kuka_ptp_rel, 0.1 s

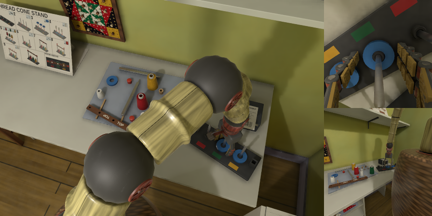R joints 54 41 37 80 0 20 20, 364 -462 863, 1 -1 -100, 96 27 0, 72. Torso joints 412. Base. Camera -16 -197 1931, 49 -2 -87, -13 -99 -4

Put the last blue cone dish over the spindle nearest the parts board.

PTP_REL {A1 -0.04, A2 -1.49, A3 -0.17, A4 0.96, A5 -0.01, A6 0.68, A7 0.05}
